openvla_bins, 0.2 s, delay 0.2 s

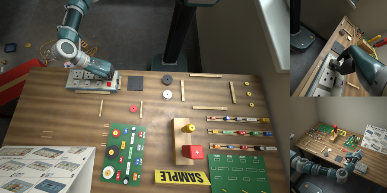R -185 -109 669, 4 34 94, 100 5 -6, 4, tips 17 34 124, 16 61 125, 6 45 62, -10 43 56, -22 42 50. Base. Camera 667, 1 -33 -95

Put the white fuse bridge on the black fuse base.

129 129 128 128 128 128 0 128 128 128 128 128 128 128 128 128 128 128 128 128 128 128 128 128 128
